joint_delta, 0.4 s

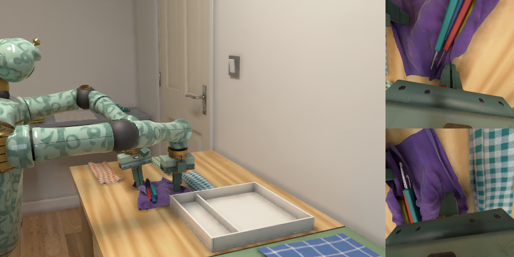R joints 109 3 -106 45 -99 91 -77, 671 -40 14, -1 11 -99, 100 0 -1, 0. L joints 117 17 -110 95 -112 80 -36, 558 37 19, 13 -5 -99, -99 0 -14, 2. Torso joints 169. Base. Camera 189 -1307 521, 39 90 -21, 92 -40 -1

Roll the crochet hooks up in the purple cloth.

R498499500498500499499503 L502502500506500501503502 B500500500
